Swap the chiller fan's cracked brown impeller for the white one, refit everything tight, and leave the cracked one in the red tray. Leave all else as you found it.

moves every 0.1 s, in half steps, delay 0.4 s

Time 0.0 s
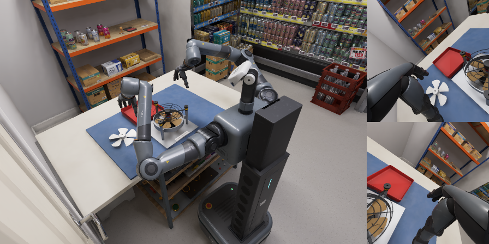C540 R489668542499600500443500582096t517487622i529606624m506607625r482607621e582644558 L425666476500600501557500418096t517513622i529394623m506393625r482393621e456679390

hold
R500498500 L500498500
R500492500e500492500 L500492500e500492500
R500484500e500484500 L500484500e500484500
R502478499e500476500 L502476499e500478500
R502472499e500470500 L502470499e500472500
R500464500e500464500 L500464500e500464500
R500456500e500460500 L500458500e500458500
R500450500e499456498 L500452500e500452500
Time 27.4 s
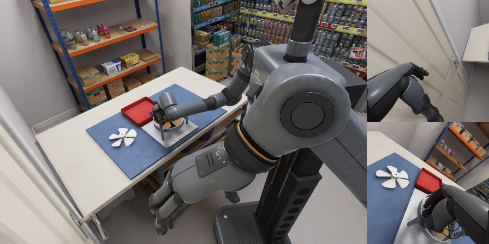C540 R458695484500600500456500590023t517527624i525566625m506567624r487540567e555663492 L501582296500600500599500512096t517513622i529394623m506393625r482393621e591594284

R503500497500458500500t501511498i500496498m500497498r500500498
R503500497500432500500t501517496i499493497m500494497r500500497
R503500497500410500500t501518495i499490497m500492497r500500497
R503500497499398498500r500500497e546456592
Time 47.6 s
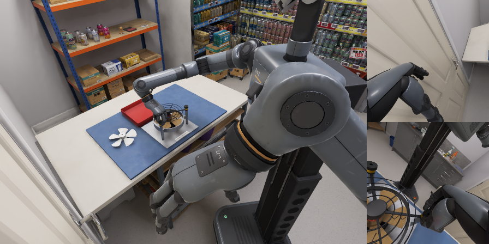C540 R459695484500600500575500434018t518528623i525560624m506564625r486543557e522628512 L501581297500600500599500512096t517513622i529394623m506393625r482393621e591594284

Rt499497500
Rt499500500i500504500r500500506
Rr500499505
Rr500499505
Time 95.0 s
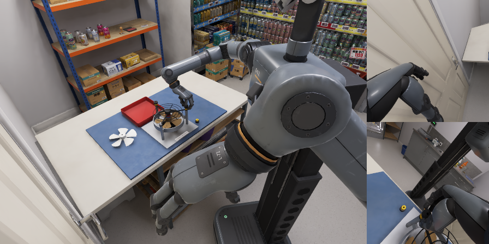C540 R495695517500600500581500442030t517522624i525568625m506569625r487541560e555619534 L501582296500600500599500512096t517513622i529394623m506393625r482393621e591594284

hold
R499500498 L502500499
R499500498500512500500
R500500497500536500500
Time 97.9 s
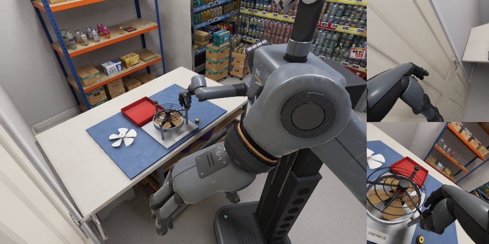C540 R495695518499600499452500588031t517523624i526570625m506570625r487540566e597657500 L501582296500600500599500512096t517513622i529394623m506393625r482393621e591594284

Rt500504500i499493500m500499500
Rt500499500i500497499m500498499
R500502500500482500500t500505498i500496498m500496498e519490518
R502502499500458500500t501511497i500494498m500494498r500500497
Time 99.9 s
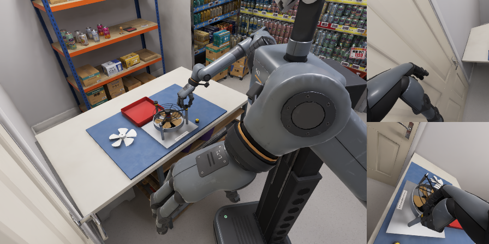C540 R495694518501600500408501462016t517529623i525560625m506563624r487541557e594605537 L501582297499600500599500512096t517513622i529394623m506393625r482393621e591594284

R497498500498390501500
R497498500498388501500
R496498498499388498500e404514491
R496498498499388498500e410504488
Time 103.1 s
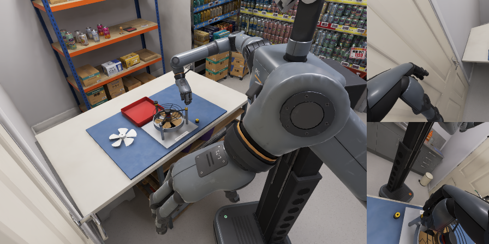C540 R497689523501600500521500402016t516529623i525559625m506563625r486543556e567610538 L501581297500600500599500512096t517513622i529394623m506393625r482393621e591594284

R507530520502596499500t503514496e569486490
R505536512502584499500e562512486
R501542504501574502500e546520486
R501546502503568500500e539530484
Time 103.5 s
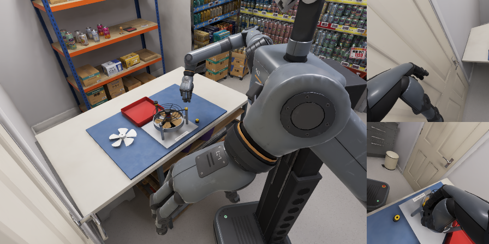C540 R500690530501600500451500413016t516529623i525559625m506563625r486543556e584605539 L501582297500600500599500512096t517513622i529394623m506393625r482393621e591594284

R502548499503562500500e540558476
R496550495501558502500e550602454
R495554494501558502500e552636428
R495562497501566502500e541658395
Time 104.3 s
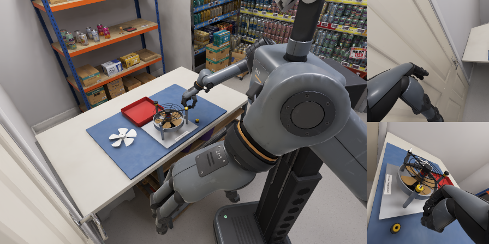C540 R501709534501600499400501503015t517529623i525560625m506563625r486543556e606624527 L501582297500600500599500512096t517513622i529394623m506393625r482393621e591594284

R495542494502530499500t501512497m500495498
R496530495502514499500t501506499i500497499m500498499
R497518497t500499500i500501500m500501500
R499510498
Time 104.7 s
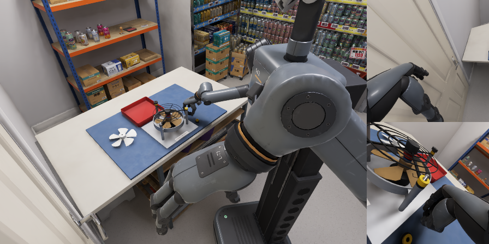C540 R501723533500600499415500552015t517529623i525560625m506563625r486543556e606653500 L501582296500600500599500512096t517513622i529394623m506393625r482393621e591594284

R499504498500500500500t500499500i500502500m500502500
R499500498t500498500i500502500m500502500
Rt500496500i500504500m500504500
Rt500494500i501509500m500505500r500498504
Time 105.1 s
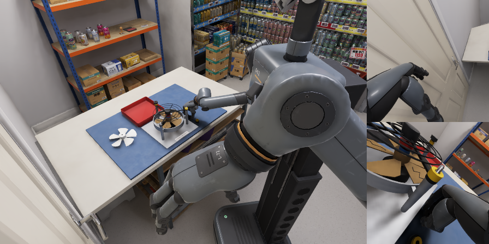C540 R501728533501600500420501560018t517528623i525561625m506565625r486543556e603658491 L501582297500600500599500512096t517513622i529394623m506393625r482393621e591594284

Rt500497500m500503500r500499505
Rr500499505
R499490498i500504499r500499506
R499480498r500499505
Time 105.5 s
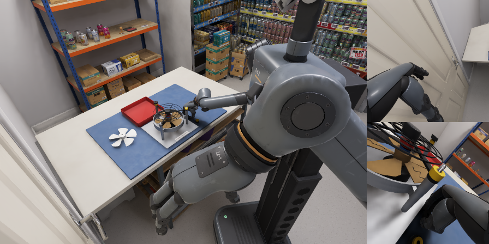C540 R501729532501600500420501560025t517525623i525564625m506568625r486543556e602659491 L501582297500600500599500512096t517513622i529394623m506393625r482393621e591594284

R500466500500508500500i500501500r500499504
R500452500500518500500i500499500r500500502
R500432500500530500500
R500412500502542499500i500499500e485516473
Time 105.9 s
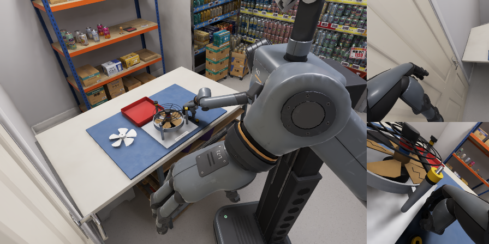C540 R501728532500600500420501560031t517523623i526570625m506570625r487541563e603659491 L501582297500600500599500512096t517513622i529394623m506393625r482393621e591594284

R500394500500554497500e476514491
R499382498499560498500t500501500m500498499e460516503
R493394483500564500500t500505500i500496500m500495499e437524492
R487418461500566497500m500496500e422524493
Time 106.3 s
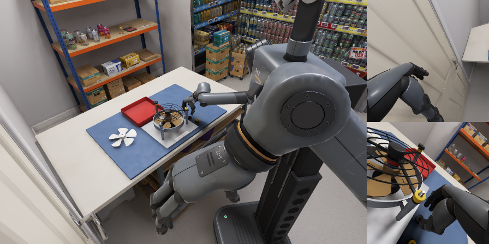C540 R501715533500600500432500573031t517523623i526571624m506570625r487540567e603659488 L501582297500600500599500512096t517513622i529394623m506393625r482393621e591594284

R482450444500556497500i500496500e424520492
R480480438500544497500t501503500i500499500m500499500e435518480
R483504451500532497500t500499500
R491514471500520500500t500502500i500499500m500498500
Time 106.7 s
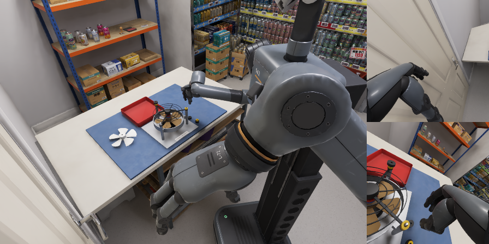C540 R500692530499600500471500596026t517525623i525569624m506567624r487540567e595663486 L502581297500600500599500512096t517513622i529394623m506393625r482393621e591594284

R497512487500510500500t499500500m500500501
Rt500501500m500501500
Rt500499500m500501500
hold
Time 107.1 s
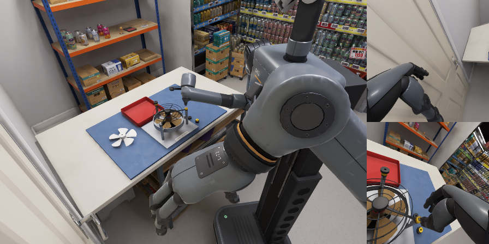C540 R496689518500600500501500600022t517528623i525567624m506565624r487540567e581667483 L501582296500600500599500512096t517513622i529394623m506393625r482393621e591594284

hold
R500510500
R501522502
R504534502e513496512
R504538502t500502500i500498500m500497500e517492525
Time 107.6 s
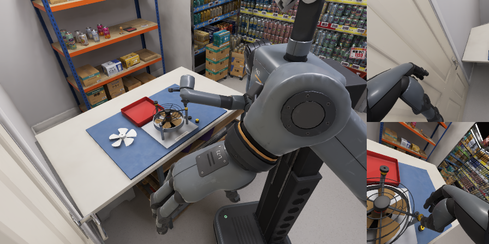C540 R496690518500600500503500600021t517528623i525565624m506566625r487540567e580668481 L501582297500600500599500512096t517513622i529394623m506393625r482393621e591594284

R503530503t500505500i500496500m500495500e511494519
R501518502i500496500m500495500
R499508498t500504500i500496500m500494500
R499502498t500499500i500496500m500494500
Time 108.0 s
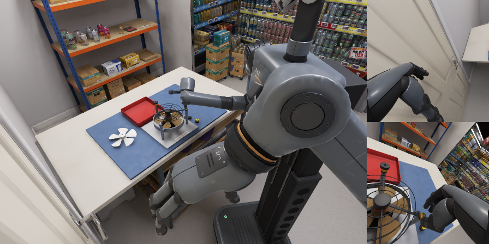C540 R496694518500600500503500600021t517528623i525565624m506566625r487540567e581667482 L501582296500600500599500512096t517513622i529394623m506393625r482393621e591594284

Ri500496500m500499500
Ri500495500
Rt501503500i500499500m500497499
Rt501507498i500498499m500495498r500500498
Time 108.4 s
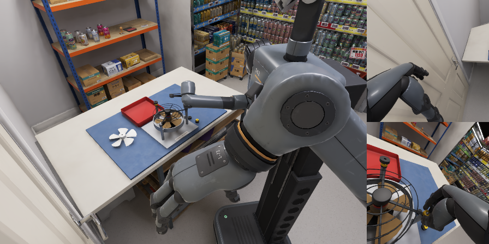C540 R496698518500600500503500600013t517531624i525561624m506560625r487540567e583667484 L501582297500600500599500512096t517513622i529394623m506393625r482393621e591594284

R502498499t501506499i500499499r500500497
R502490499t500506499i500498499r500500497
R500480500t500505499r500500497
R500470500500498500500r500500497
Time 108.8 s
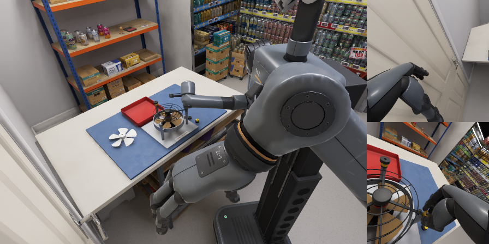C540 R496698518500600500503500600012t516530624i524558625m506559625r487540567e583667484 L501582297500600500599500512096t517513622i529394623m506393625r482393621e591594284

R500466503500494500500r500500497
R503466516500482500500
R511472533500466500500
R519494561500452500500r500501499e566468551
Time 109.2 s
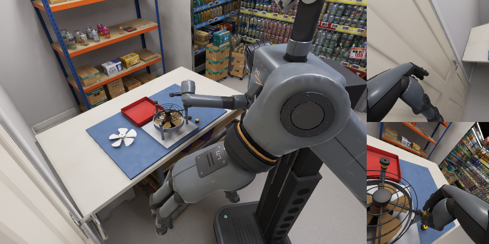C540 R496696518500600500503500600010t517531624i525558624m506558625r487540563e583667484 L501582297500600500599500512096t517513622i529394623m506393625r482393621e591594284

R521526572500442500500t500506498e581458554
R516562552500436500500t500507498r500501499e582454542
R508588522498434501500i500497499m500495498r500501498e570458532
R504592505498440501500t501507498e549464526
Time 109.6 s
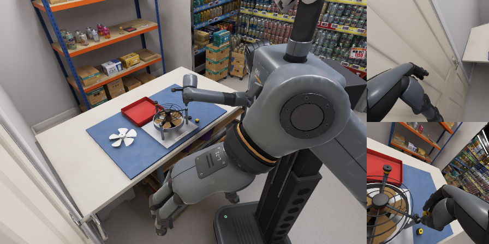C540 R497689521500600500489500599010t517531624i525558624m506558625r487540560e586665488 L501582296500600500599500512096t517513622i529394623m506393625r482393621e591594284

R502584499500452503500r500501498e530474522
R502570499500464503500
R502556499498472501500
R501536502498482501500
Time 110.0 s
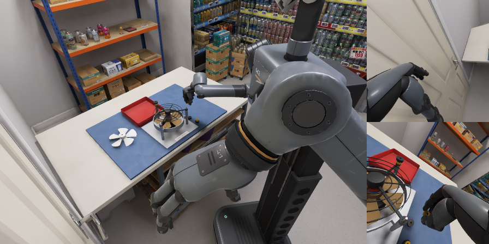C540 R501701532501600500445501584010t516532623i524558624m506558625r487542559e602656497 L502581297499600500599500512096t517513622i529394623m506393625r482393621e591594284

R501520502500490500500t500506498i500498499
R502508499t500505499m500496499
Rr500499501
Ri500499500
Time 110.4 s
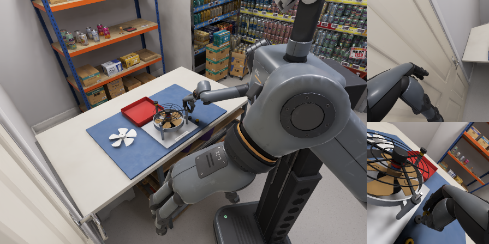C540 R501716532501600500423501564010t517532623i524558624m506558625r486543557e606652502 L501582297500600500599500512096t517513622i529394623m506393625r482393621e591594284

Rr500499502
hold
hold
R500508503
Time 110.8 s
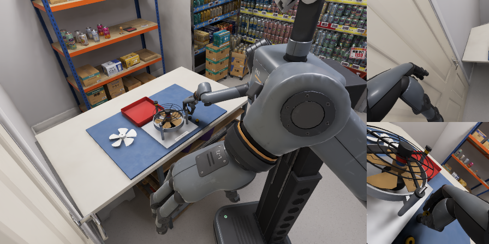C540 R501718532501600500420501560010t516531623i524558624m506558625r486542557e606651502 L501582297500600500599500512096t517513622i529394623m506393625r482393621e591594284

R500518503
R498522504
R498520504
R501518504
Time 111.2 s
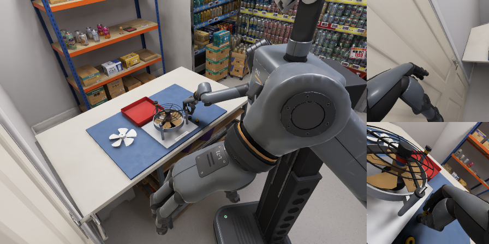C540 R501718532501600500420501561010t516531623i525558624m506558625r487542559e606651502 L501582297500600500599500512096t517513622i529394623m506393625r482393621e591594284

R500514503t500504499m500497498
R500512500t500501500i500499500m500499500
R500510500t500499500i500501500m500501500
Rt500499500i500502500m500501500
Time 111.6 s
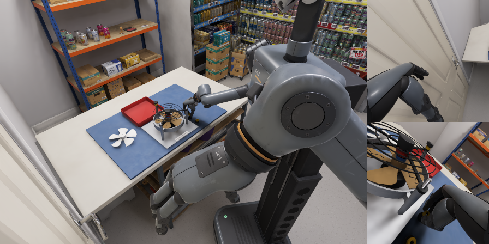C540 R501722533501600500420501561010t516531623i525558624m506558625r487542559e605652502 L501582297500600500599500512096t517513622i529394623m506393625r482393621e591594284

Rt500498500i500503500m500502500
Rt500498500i500503500m500503500
Rt500496500i500504500m500504500
Rt500498500
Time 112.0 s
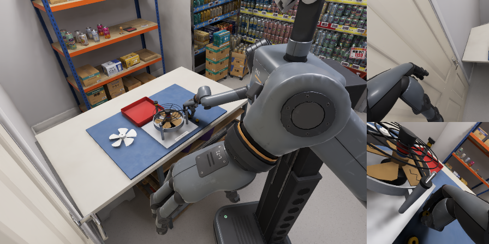C540 R501725533501600500420501561012t516530624i525558625m506559626r487542559e604653501 L501582297500600500599500512096t517513622i529394623m506393625r482393621e591594284

Rt501500500i500503500m500505500r500499503
R500492500m500503499r500499505
R500480500r500499505
R500466500500506500500i500501500r500500504
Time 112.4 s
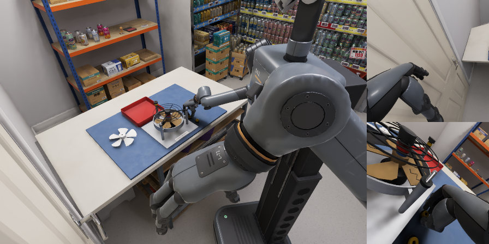C540 R501725533501600500420501561018t516528624i525562624m506562625r487542559e604653501 L501582297500600500599500512096t517513622i529394623m506393625r482393621e591594284

R500452500500516500500r500500503
R499432498500530500500
R494410500500540500500e488514484
R479394500500552500500e458526486
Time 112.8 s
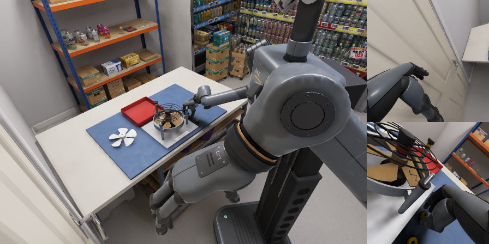C540 R501724533501600500420501561021t517527624i525565624m506566625r487540564e605653501 L501582297500600500599500512096t517513622i529394623m506393625r482393621e591594284

R460388497502564499500t500499500i500501500m500501500e414542487
R432400498502576499500t500496500i500505500m500504500e359550485
R406424499500584497500m500504500e314542482
R384450498500586497500e292518475
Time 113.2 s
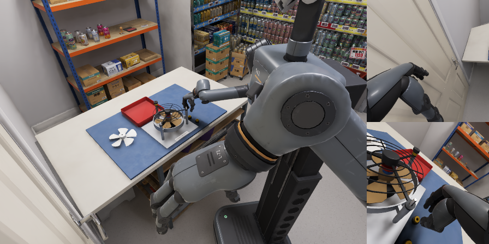C540 R500709534500600500434500576022t517528624i525566624m506566624r487540566e605654499 L501581297500600500599500512096t517513622i529394623m506393625r482393621e591594284

R374472496502584499500e291490468
R374486493502576499500e310464465
R380492493500566500500
R397494497501556502500
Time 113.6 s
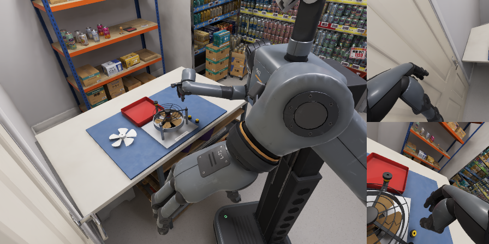C540 R488689533500600500483500599028t517525624i526569624m506569624r487540566e578663496 L502581297499600500599501512096t517513622i529394623m506393625r482393621e591594284

R418496500501548502500
R445504501501534502500
R469512501501518502500
R487514501500508500500
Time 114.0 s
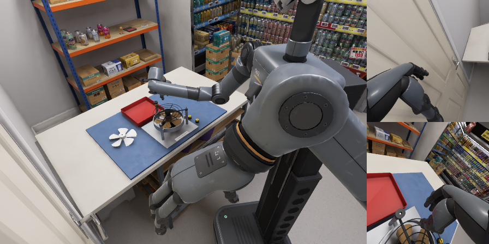C540 R461686532501600499539501592030t517524624i526570624m506570625r487540566e536657489 L501582297500600500599500512096t517513622i529394623m506393625r482393621e591594284

hold
hold
hold
hold
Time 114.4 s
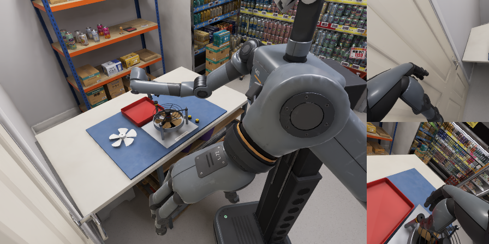C540 R447687532501600500561499579030t517524624i526570624m506570625r487540566e517644485 L501582297500600500599500512096t517513622i529394623m506393625r482393621e591594284

R507510499
R514522498
R513534499
R506538500t500504500i500498500m500497500
